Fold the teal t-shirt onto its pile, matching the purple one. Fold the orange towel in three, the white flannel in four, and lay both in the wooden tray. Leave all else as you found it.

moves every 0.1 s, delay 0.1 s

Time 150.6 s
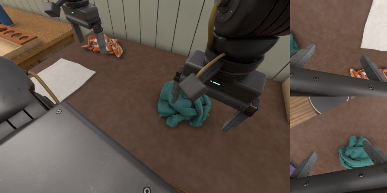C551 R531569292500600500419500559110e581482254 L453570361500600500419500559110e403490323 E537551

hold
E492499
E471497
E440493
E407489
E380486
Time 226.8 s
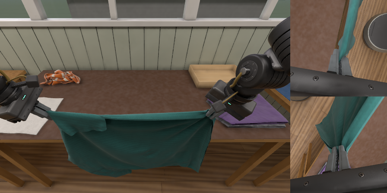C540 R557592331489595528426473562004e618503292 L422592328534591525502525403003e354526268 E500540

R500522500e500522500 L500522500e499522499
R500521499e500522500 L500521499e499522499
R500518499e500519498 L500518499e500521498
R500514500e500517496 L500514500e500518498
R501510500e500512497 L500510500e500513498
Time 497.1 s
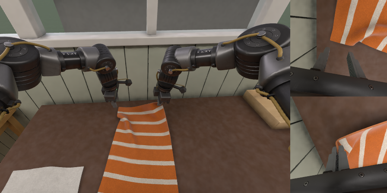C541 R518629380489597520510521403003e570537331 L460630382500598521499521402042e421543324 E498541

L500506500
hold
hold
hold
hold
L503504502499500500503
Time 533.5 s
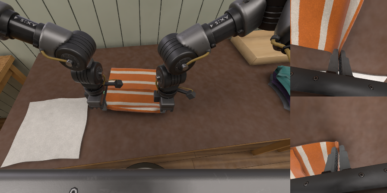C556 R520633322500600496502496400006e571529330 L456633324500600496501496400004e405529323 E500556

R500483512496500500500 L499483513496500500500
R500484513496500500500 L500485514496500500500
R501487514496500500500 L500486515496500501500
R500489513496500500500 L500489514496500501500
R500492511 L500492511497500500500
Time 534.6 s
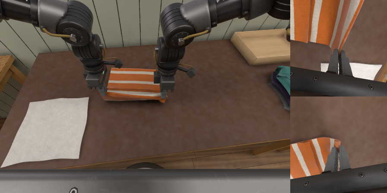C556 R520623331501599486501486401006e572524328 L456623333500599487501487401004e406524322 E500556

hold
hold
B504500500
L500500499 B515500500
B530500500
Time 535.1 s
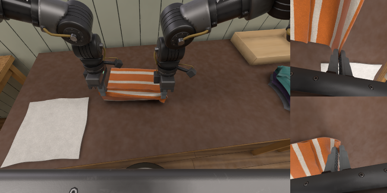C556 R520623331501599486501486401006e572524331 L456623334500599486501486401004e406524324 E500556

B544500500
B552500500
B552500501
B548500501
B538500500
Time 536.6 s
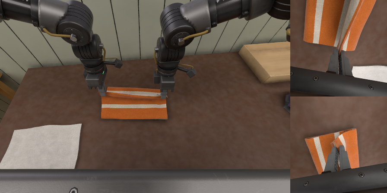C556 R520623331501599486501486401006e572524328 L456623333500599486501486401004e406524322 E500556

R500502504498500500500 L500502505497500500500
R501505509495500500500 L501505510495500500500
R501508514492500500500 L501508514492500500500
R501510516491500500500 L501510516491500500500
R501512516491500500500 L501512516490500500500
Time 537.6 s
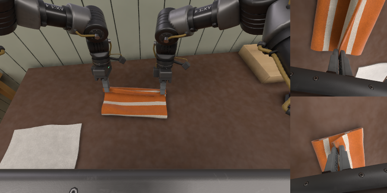C556 R520633342501593463501463407006e561536332 L456633345501593464501464407004e421536329 E500556

R501511507496500500500 L501511507496500500500
R500508504497500500500 L500508504497500500500
R500504502
L499501500
hold
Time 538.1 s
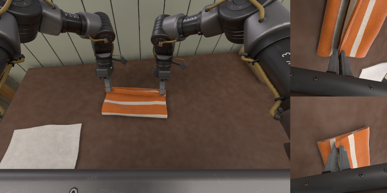C556 R520637345500591458501458409006e557540332 L456637347501591458501458409004e426539330 E500556

hold
R500500500502500500504 L500500500502500500510
R500501500505500500521 L500501500504500500523
R500500500507500500500 L500500500507500500500
R500500500509500500520 L500500500509500500536
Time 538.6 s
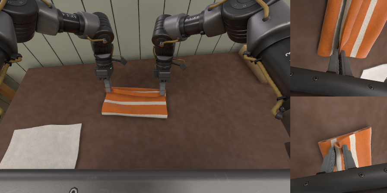C556 R520637345500593463501463407027e560539332 L456637348501593463501463407004e423539329 E500556

R500500500509500500500 L500499500509500500500
R500500500508500500506 L500500500508500500540
R499500500506500500500 L500500500506500500531
R500500500504500500500 L500500500504500500500
R500500500502500500500
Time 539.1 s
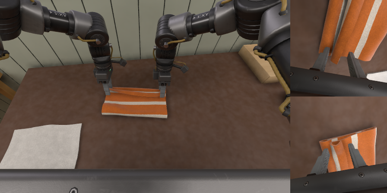C556 R520637345500597475501475403046e565537332 L456637348501597475501475403046e417536328 E500556

hold
hold
hold
hold
hold
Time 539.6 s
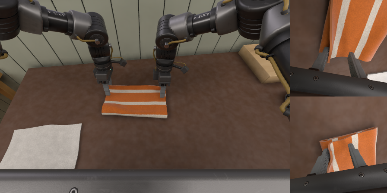C556 R520637345500597476501476403046e565537332 L456637348501597476501476403046e417536328 E500556

hold
R500499507503500500500 L500500507503500500500
R500499515506500500500 L500499515506500500500
R500496523509500500500e497493499 L500496523509500500500
R500492526510500500500e497489498 L500492526510500500500
R500486521509500500500 L499486521510500500500
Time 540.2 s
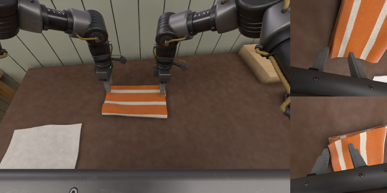C556 R520636353500599486501486401046e564535331 L456636356500599486501486401046e417535328 E500556

R501480511508500500500 L498480511508500500500
R503475502507500500500 L495475502506500500500
R505473497505500500500 L493473497505500500500
R506473494504500500500 L491473494505500500500
R505473493504500500500 L489473494504500500500
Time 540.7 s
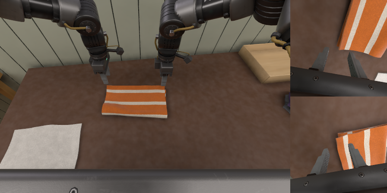C556 R522624355500600497501497400046e569525329 L453624358500600498501498400046e411526324 E500556

R505476491503500500500 L488476492503500500500
R505478489e510481492 L488478490
R505480485e510482492 L487480487
R505481482e510483492 L487481486
R504483479 L486483484
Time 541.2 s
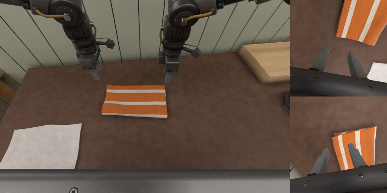C556 R524613349500600500501500400046e575516325 L447613352500600501502501400046e402517318 E500556

R504484477 L485484482
R504486476 L485486482
R504489478 L486489484e486489487
R503492482 L489493487
R502495487 L493495491
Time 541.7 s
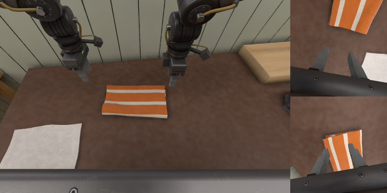C556 R526606338500600500501500400046e580510322 L440606344500600501501501400046e393512311 E500556

L496497495
hold
R500500500
hold
hold
hold
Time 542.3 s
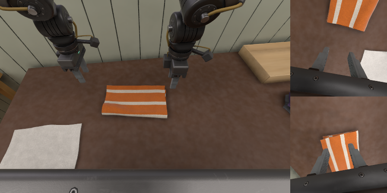C556 R526606336500600500501500400046e581510321 L439606343500600500501500400046e392512310 E500556

hold
B494500497
B485500491
B474500484
B463501478
R502498496 B454501472
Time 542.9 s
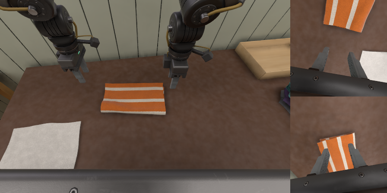C556 R527606336500600499501499400046e581510320 L439606342500600500501500400046e392511308 E500556

B447502469
B441502465
L501500499 B437502464
B436502463
B435502462
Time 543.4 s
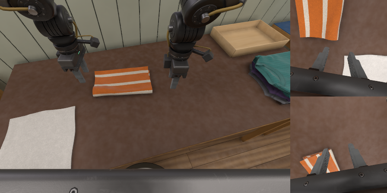C556 R527606336500600500501500400046e582510317 L439606343500600500501500400046e394512308 E500556

B436502462
B441502465
L499500501 B445502468
B452501473
B460501478
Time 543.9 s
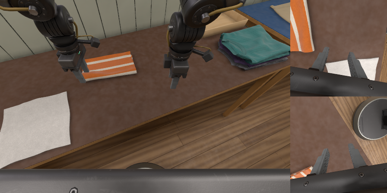C556 R527606336500600500501500400046e582510318 L439605343500600500501500400046e393512309 E500556

B471501483
R499501503 L499502502 B481501489
B492500496
B501500504
B506500513
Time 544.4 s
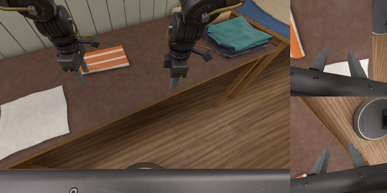C556 R526605336500600500501500400046e580510323 L439605343500600501501501400046e392512310 E500556

B509501523
R499500499 L499500500 B513501532
R498500499 B517501540
L498500501 B520501547
B523501556
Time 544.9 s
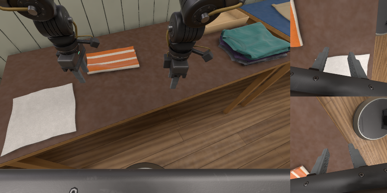C556 R526606336500600500501500400046e578510325 L439605343500600500501500400046e390512309 E500556

B525502563
L499500499 B527502569
B529502572
R499499500 L499500499 B530502575
B531503578
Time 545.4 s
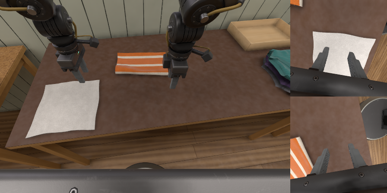C556 R526606336500600500501500400046e577510326 L439605342500600500502500400046e389512308 E500556

B532503579
B531503576
B530503575
B528502570
B526502565
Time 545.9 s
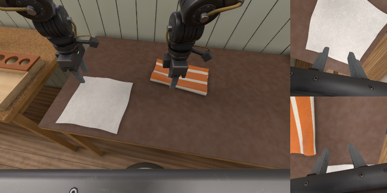C556 R526606336500600500501500400046e578510324 L439606342500600500502500400046e390512308 E500556

B525502563
L500500500 B522502556
B519502548
B516501540
B512501532
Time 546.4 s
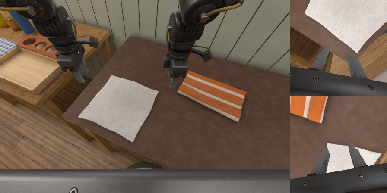C556 R526606336500600500501500400046e580510323 L439606342501600500501500400046e391512309 E500556

R502500499 L502499499 B508501523
B505501514
L502499500
R501500499
hold
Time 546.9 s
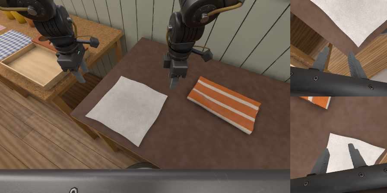C556 R526606336500600500501500400046e581510321 L439606343500600500501500400046e392512310 E500556

hold
hold
hold
hold
hold
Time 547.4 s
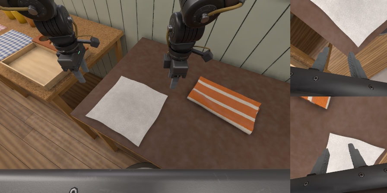C556 R527606336500600500501500400046e581510321 L439606343500600500501500400046e392512310 E500556

R492500489500502500500 L501500495500502500500 B500500500
R483500478500504500500 L502500491500505500500
R474501466500506500500 L503501486500508500500
R469503460500508500500 L503503482500509500500
R468505459500509500500 L504505481500510500500
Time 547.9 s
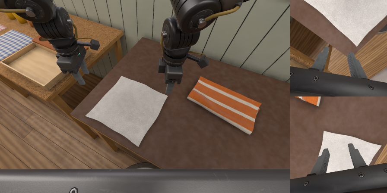C556 R519606326500600500495500400046e573510322 L440606339500600500493500400046e391511309 E500556

R470506460500509500500e464499501 L504506482500510500500
R472507463500509500500e464500500 L503507484500511500500
R474508466499509500500e465503500 L502509484499511500500
R476510469499509500500e467506500 L501510485499510500500
R479511472500509501500 L501511486500510500500
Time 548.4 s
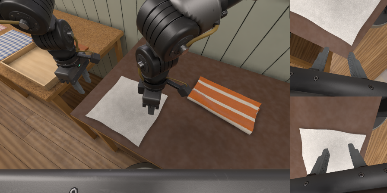C556 R505610307501600500479500402046e555511323 L442610330500600500475500403046e391513310 E500556

R482513474500509501500 L500513487500511500500
R484514477500509500503 L500514488500511500503
R486514481500509500500 L499514490500510500500
R488516484500508500500 L498516490500510500500
R491519487500506500500 L497519491500508500500
